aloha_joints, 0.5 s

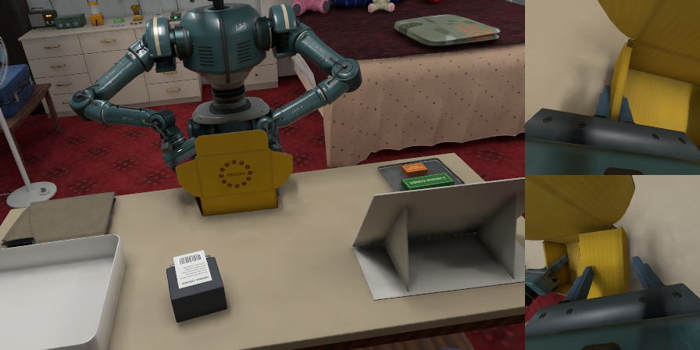R joints 47 54 -69 119 53 -57 61, 432 -137 892, 35 39 -85, 11 -92 -37, 71. L joints 72 30 -111 107 31 -67 97, 456 93 821, 51 -2 -86, -4 -100 0, 9. Torso joints 444. Base. Camera 1644 -45 1593, -86 8 -51, 13 99 -8
[1.249, 0.520, -1.940, 1.867, 0.534, -1.177, 1.685, 0.08, 0.816, 0.948, -1.210, 2.074, 0.933, -0.997, 1.061, 0.64, 0.444, 0.000, 0.000, 0.000]

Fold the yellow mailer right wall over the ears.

[1.222, 0.510, -1.951, 1.845, 0.477, -1.176, 1.722, 0.00, 0.785, 0.908, -1.219, 2.058, 0.863, -0.962, 1.077, 0.50, 0.443, 0.000, 0.000, 0.000]
